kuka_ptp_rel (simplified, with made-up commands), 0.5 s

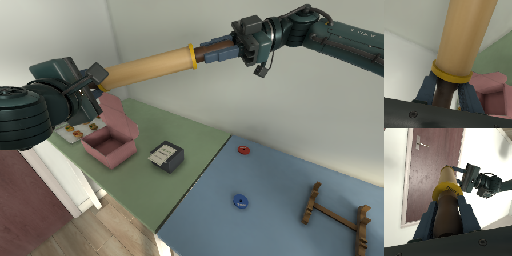R joints 111 46 -94 81 -11 60 92, 508 -83 521, -1 97 -22, -93 -9 -36, 31. L joints 133 53 -120 136 -156 71 25, 510 183 462, 99 -3 -11, -11 -24 -96, 32. Torso joints 497. Base. Head -6 34. Camera 118 -9 583, 82 -8 -57, -10 -100 0

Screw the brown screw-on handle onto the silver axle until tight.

R: PTP_REL {A1 5.78, A2 -0.48, A3 -8.67, A4 0.23, A5 6.58, A6 -0.62, A7 27.02}
R: GRIP(25.0)
L: PTP_REL {A1 0.14, A2 -0.01, A3 0.08, A4 -0.05, A5 0.23, A6 -0.04, A7 -0.12}
L: GRIP(0.5)
SET_torso({t1 -1.0})
